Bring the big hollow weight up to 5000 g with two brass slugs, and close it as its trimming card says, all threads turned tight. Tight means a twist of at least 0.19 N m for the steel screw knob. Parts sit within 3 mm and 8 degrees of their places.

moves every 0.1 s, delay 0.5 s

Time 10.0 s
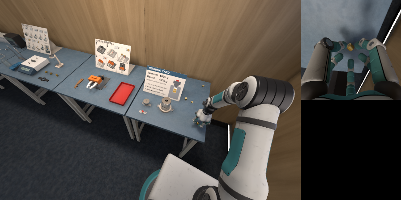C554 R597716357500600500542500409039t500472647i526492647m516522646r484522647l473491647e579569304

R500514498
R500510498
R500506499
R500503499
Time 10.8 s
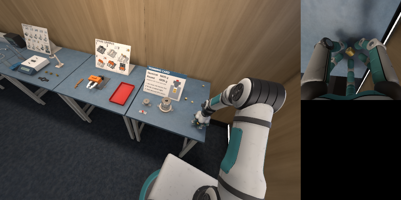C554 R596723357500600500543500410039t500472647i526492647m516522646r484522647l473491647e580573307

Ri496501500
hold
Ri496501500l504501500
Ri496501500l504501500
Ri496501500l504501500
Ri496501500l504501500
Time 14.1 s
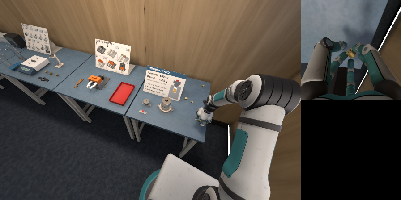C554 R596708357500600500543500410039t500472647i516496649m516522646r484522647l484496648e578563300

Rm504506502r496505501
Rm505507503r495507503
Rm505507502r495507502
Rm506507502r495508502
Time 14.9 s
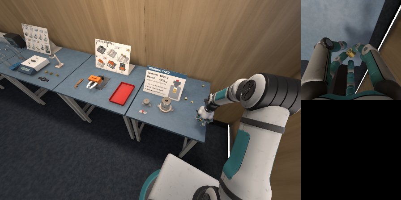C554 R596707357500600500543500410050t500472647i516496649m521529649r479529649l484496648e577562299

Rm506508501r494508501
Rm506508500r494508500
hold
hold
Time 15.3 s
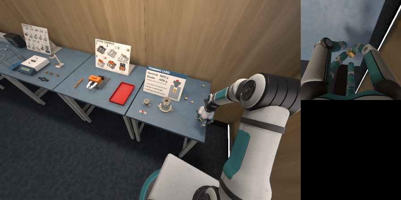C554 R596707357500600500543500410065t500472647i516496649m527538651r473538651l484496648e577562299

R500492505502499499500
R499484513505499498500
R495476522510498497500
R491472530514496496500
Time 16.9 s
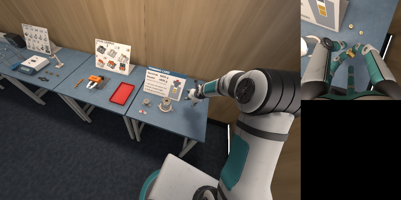C554 R576680393507584554561539431082t500472647i516496649m535548651r465549651l484496648e563551291

R466483512515502507500
R470485508514505508500
R474487506513506509500
R478488504513506510500
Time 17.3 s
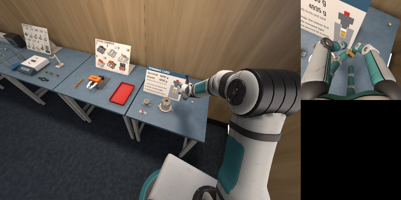C554 R559671403502569572565554447082t500472647i516496649m535548651r465549651l484496648e557551291

R481488501512507510500
R484489499511508510500
R487490498510509510500
R489491497510509510500
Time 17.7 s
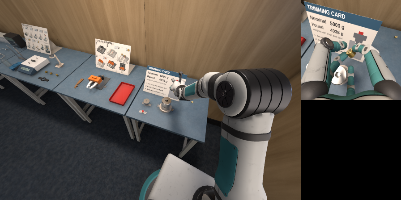C554 R545664409500553585555571456082t500472647i516496649m535548651r465549651l484496648e551551292

R491492494510510510500
R493492492510510509500
R495492491510510509500
R496492489511510508500
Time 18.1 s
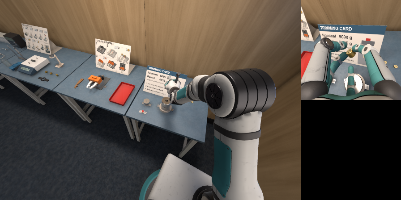C554 R537659409505536593535587465082t500472647i516496649m535548651r465549651l484496648e546553293

R497493486511510508500
R497493484511511508500
R497493482511511507500
R498493480511510505500
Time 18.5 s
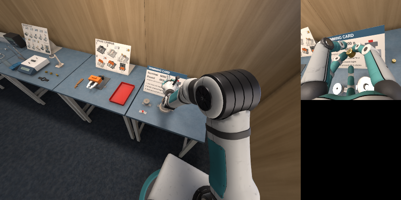C554 R534656407513525596519594473082t500472647i516496649m535548651r465549651l484496648e541554293

R499493482510508503500
R499494486507506502500
R499496492504503501500
R500498496
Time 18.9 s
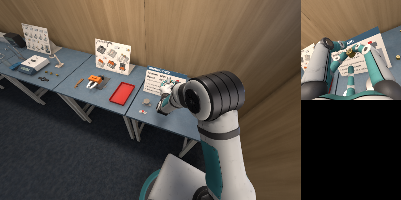C554 R533652399528510595503599489082t500472647i516496649m535548651r465549651l484496648e535557294

hold
hold
Rm502503498r497503498
Rm506508499r494508499
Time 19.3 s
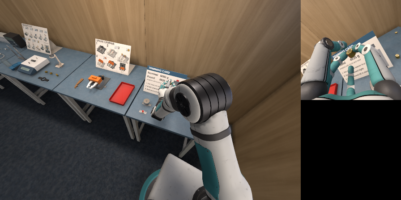C554 R533650395535502594500600498082t500472647i516496649m535548651r465549651l484496648e531558294

hold
Rm506508499r494508499
Rm506508499r494508499
Rm506508498r494508498
Rm506508498r494508498
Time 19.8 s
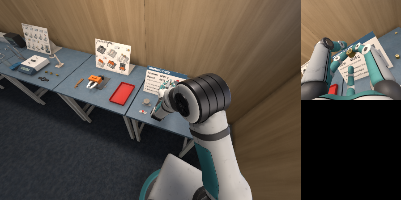C554 R533650394535502594500600498087t500472647i516496649m537551650r462552650l484496648e530558294

Rm506508498r494508498
Rm506508497r494508497
Rm506508497r495508497
hold
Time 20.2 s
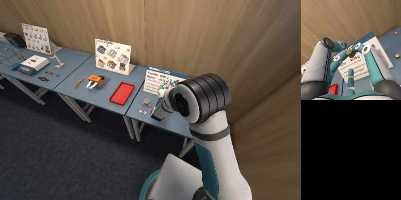C554 R533650394535502594500600498104t500472647i516496649m545562649r455562649l484496648e530558294

hold
Rm505507496r494507496
Rm505507496r494507496
Rm505507496r494507496
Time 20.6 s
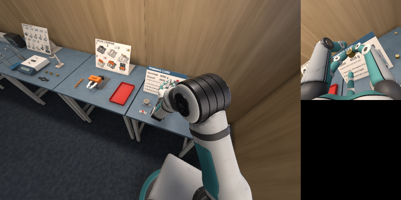C554 R533650394535502594500600498120t500472647i516496649m552571646r448571646l484496648e530558294

Rm505507495r495507495
Rm505507495r495507495
Rm505507495r495507495
Rm505507494r495507494
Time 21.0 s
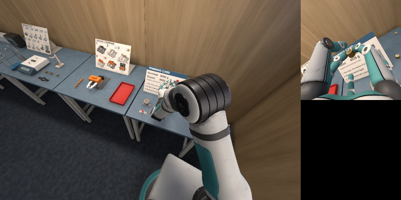C554 R533650394535502594500600498132t500472647i516496649m557578643r443579643l484496648e530558294

Rm505507494
hold
hold
R500500499
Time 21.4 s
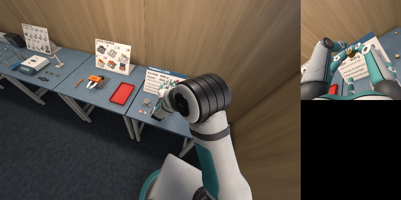C554 R533650394535502594500600498146t500472647i516496649m563586637r437587637l484496648e530558294

R500505499e499507500
R501511499e499513500
R501517498e499518500
R500521498e498522502
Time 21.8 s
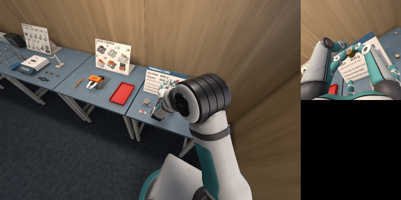C554 R533651395535502594500600498155t500472647i516496649m567593631r433591633l484496648e530558294

R500523499e498524503
R501521499e498523502
R501519499e499521501
R500517498e499519500
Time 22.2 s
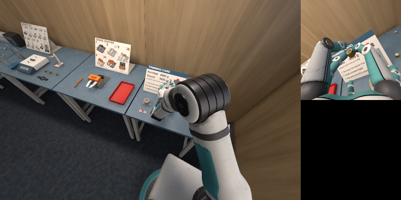C554 R533651395535502594500600498155t500472647i516496649m568593631r433591633l484496648e530559294

R500517498e499519500
R501516499e499519499
R501517499e500520499
R500519499e499521500
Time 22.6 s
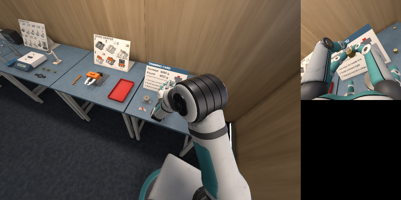C554 R533652395535502594500600498155t500472647i516496649m568593631r433591633l484496648e530560295

R500519499e499521500
R500519499e499521500
R501519498e499521500
R501519498e499521500
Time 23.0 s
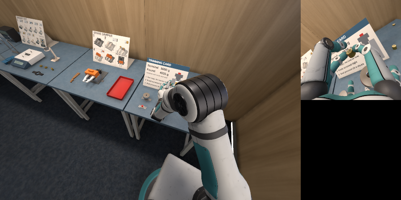C554 R533652395535502594500600498155t500472647i516496649m568593631r433591633l484496648e530559295

R500516499e500519498
R500510499e501514497
R501504498e500507498
hold
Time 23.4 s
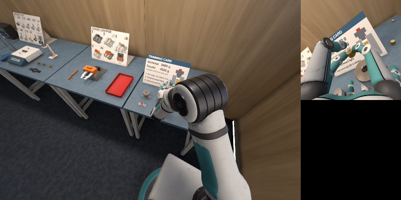C554 R533652395535502594500600498155t500472647i516496649m568593631r433591633l484496648e530558295

R500499499
hold
hold
R500507499
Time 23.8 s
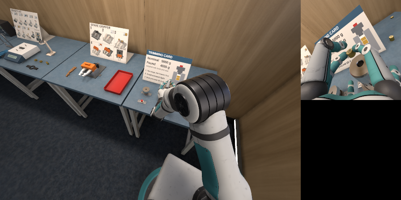C554 R533650395535502594500600498155t500472647i516496649m568593631r433591633l484496648e530558294

R500514499
R500515499
R500513499
R500511499
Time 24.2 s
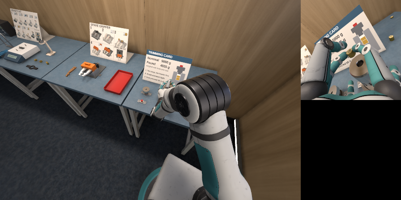C554 R533650395535502594500600498155t500472647i516496649m568593631r433591633l484496648e530558294

R500508499
R500504499
R501502499
hold
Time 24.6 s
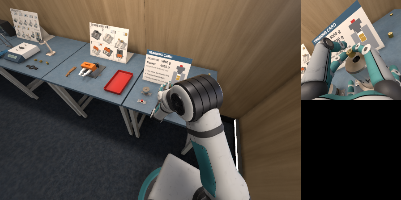C554 R533657395535502594500600498155t500472647i516496649m568593631r433591633l484496648e528563297

hold
R500500499
hold
Ri504499500m501502498r498504496l496499500
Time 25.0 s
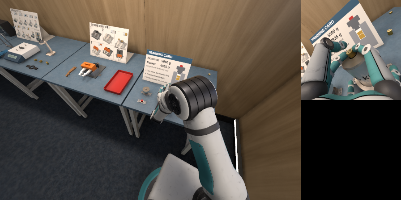C554 R533660395535502594500600498155t500472647i516496649m568593631r433591633l484496648e528565299

hold
Ri504499500r498503497
Ri504499500l496499500
Ri504498500l496499500
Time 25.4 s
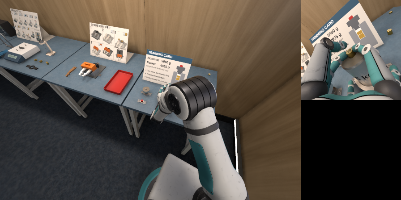C554 R533660395535502594500600498155t500472647i516496649m568593631r433591633l485495648e528565299

Rl496498500
Ri503498500l496498500
Ri504498500l496498500
Rl496499500
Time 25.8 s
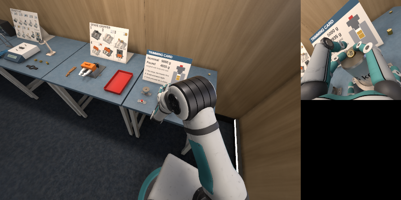C554 R533660395535502594500600498158t500472647i521494649m569595629r431595629l480494648e528565299

Ri504498500l496499500
Ri504499499l496499499
Ri504499499l496499499
Ri504499499l496499499
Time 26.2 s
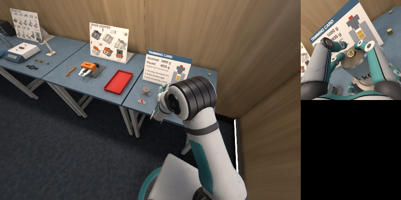C554 R533660395535502594500600498158t500472647i525492648m569595629r431595629l476492648e528565299

Rt500505501i504499499l496499499
Ri503499499l497499500
Rt500505501
Rt500506501
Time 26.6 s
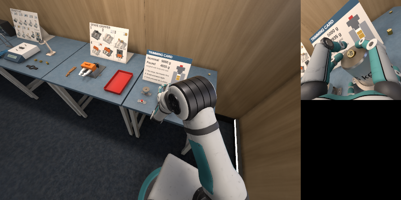C554 R533660395535502594500600498158t500472647i529491648m569595629r431595629l472491647e528565299

Rt500506501
Rt500506500
Rt500506500
Rt500508498
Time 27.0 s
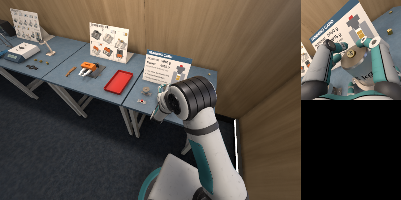C554 R533660395535502594500600498156t500477648i533490646m569595629r431595629l468490647e528565299

Rt500509498
Rt500510496
Rt500511496
Rt500513494
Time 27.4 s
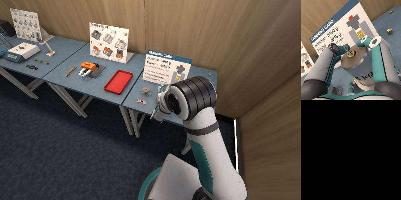C554 R533660395535502594500600498151t500485649i533490646m569595629r431595629l468490647e528565299

Rt500514492
Rt500515490
R502502499t500513491
R502502500t500512491
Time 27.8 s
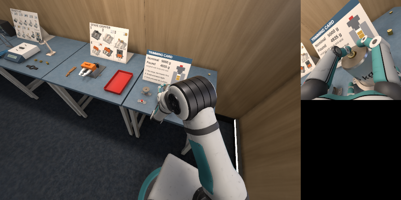C554 R533660395535501594500600499148t500489648i533490646m569595629r431595629l468490647e528565299

R502503500t500511492
R502504500t500509494
R502504500t500507496
R502501501t500500501
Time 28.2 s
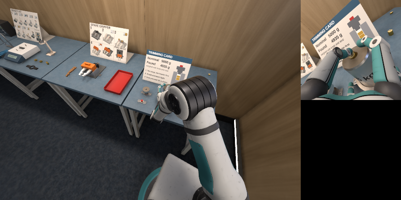C554 R533659396535501594500600499144t500494645i533490646m569595629r431595629l468490647e528565299

Rt500493505
R501498500t500492505
R501499500t500495503
hold
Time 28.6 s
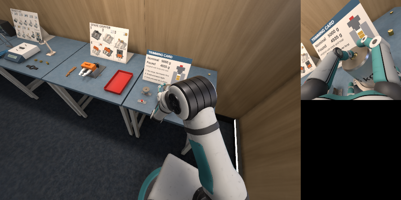C554 R533660396535502594500600498142t500502640i533490646m569595629r431595629l468490647e528566300

hold
hold
R499492497t500478502i504498500m462447520r539446520l496498500
R497484496t500465501i507497500m457441517r540445518l492497499
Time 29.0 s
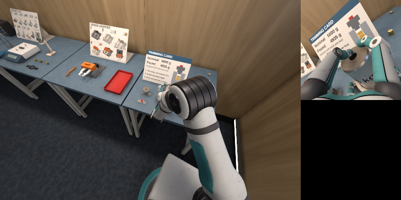C554 R533660397535502594500600498144t500494645i533490646m569595629r431595629l468490647e528566300

R495473493500501500500t500472501i507497500m465451509r534453510l492497500
R493462491t500482499m477473498r519475498
R493450487t500493499m473475496r522477497
R497444487500500499500i501500500m469474495r523477495
R510448491497501498500m486489497r510492498
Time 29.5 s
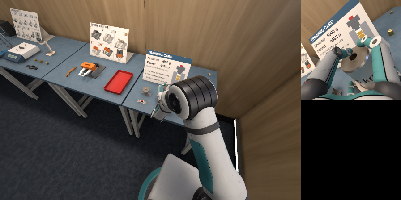C554 R533658396535502594500600498111t500482647i535489646m550570646r450570646l466489647e529563298

R523454497495500498500m501502501r500502501
R536465507493499496500m506506503r497506502
R544478515492498493500m505505502r497505501
R547490521491497491500
